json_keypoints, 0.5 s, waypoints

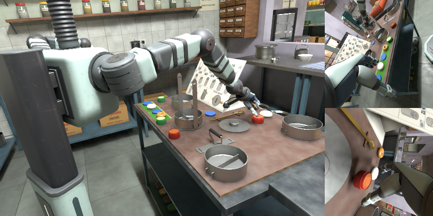R 672 -425 847, 15 -59 -79, 97 25 0, 81, tips 13 -11 103, 20 89 104, 5 89 105, -8 34 55. L 440 308 977, 0 -1 -100, -38 93 -1, 81, tips 13 10 103, 18 -89 104, 3 -89 105, -11 -90 102. Base. Camera -303 -647 1268, 72 59 -37, 60 -79 -9
{"right": {"points": [653.4, -353.6, 942.0, 623.3, -437.7, 847.4, 720.5, -412.1, 847.2], "thumb": [12.6, -10.6, 103.2], "index": [19.9, 89.1, 103.9], "middle": [5.5, 89.1, 105.3], "ring": [-8.2, 34.0, 55.4]}, "left": {"points": [439.4, 309.2, 1097.2, 421.0, 355.0, 976.8, 459.0, 261.9, 977.6], "thumb": [12.6, 10.3, 103.3], "index": [17.7, -89.0, 104.3], "middle": [3.4, -89.5, 105.3], "ring": [-10.6, -90.1, 102.1]}, "base": [0.0, 0.0, 0.000]}

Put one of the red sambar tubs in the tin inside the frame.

{"right": {"points": [653.2, -353.6, 942.0, 632.6, -435.2, 847.4, 710.8, -414.7, 847.3], "thumb": [12.9, -10.2, 103.1], "index": [13.3, 89.2, 103.9], "middle": [5.0, 37.2, 66.0], "ring": [-8.2, 34.0, 55.5]}, "left": {"points": [439.3, 309.2, 1097.2, 420.8, 355.1, 976.9, 458.8, 261.9, 977.6]}, "base": [0.0, 0.2, 0.000]}
